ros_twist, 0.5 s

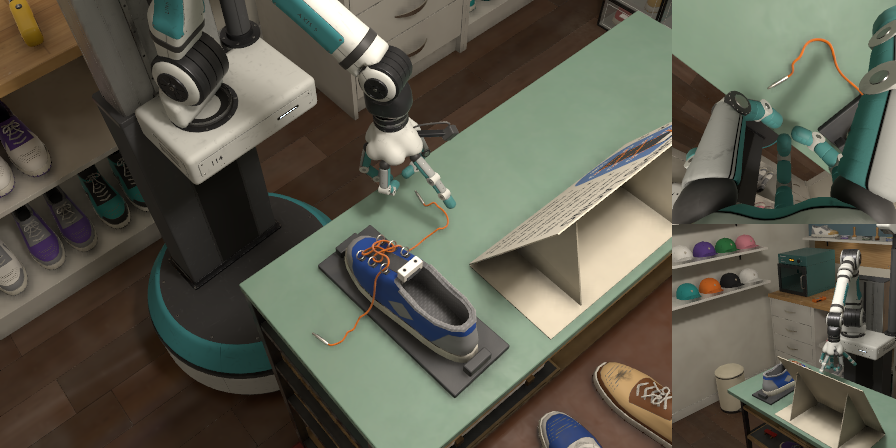R 472 155 59, 10 0 -100, -19 -98 -2, 18, tips 0 -16 133, 112 -36 129, 10 14 132, -10 14 133, -113 -36 129. Base. Camera 1087 -420 1114, -48 33 -81, 66 75 -8

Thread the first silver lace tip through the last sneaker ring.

twist: {linear: {x: 0.059, y: 0.044, z: -0.086}, angular: {x: 0.01, y: 0.17, z: -0.26}}
gripper: {position: 0.017}
thumb: {thumb_x: 0.000, thumb_y: 0.000, thumb_z: 0.000}
index: {index_x: 0.000, index_y: 0.000, index_z: 0.000}
middle: {middle_x: 0.000, middle_y: 0.000, middle_z: 0.000}
ring: {ring_x: 0.000, ring_y: 0.000, ring_z: 0.000}
little: {little_x: 0.000, little_y: 0.000, little_z: 0.000}
cmd_vel: {linear: {x: 0.000, y: 0.000}, angular: {z: 0.000}}
